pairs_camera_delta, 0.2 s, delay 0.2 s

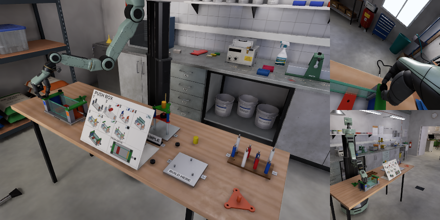R -799 -95 1364, -2 87 49, -77 30 -56, 6, tips 11 38 147, 22 73 150, 9 54 76, -14 52 67. Base. Camera 734, 2 -87 -49

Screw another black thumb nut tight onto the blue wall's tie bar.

position x=+0 y=+0 z=+2 rotation rx=-0.4 ry=+13.1 rz=+7.4 grip=-6 thumb thumb_x=+20 thumb_y=+22 thumb_z=-7 index index_x=+2 index_y=-19 index_z=-7 middle middle_x=+0 middle_y=-1 middle_z=+0 ring ring_x=+0 ring_y=+0 ring_z=+0 | base forward=+0 left=+0 turn_left=-0.1
